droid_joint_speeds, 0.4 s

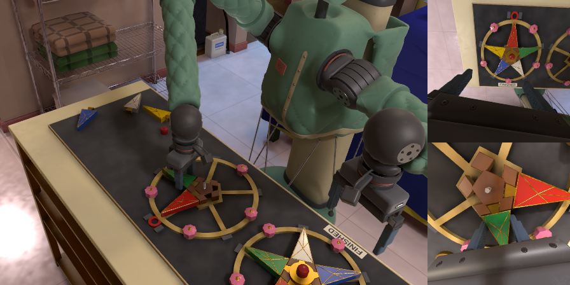R joints 128 -7 -131 94 -44 52 130, 685 230 35, 0 0 -100, 87 49 0, 47. L joints 151 86 -123 101 -81 116 -164, 566 699 277, 0 0 -100, 0 -100 0, 110. Torso joints 468. Camera 1062 968 842, -42 -66 -63, -87 49 6

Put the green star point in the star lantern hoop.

[0.00, 0.00, 0.00, 0.00, 0.00, 0.01, 0.00, 0.47, 0.00, 0.00, 0.00, 0.00, 0.00, 0.00, 0.00, 0.00, 0.000]
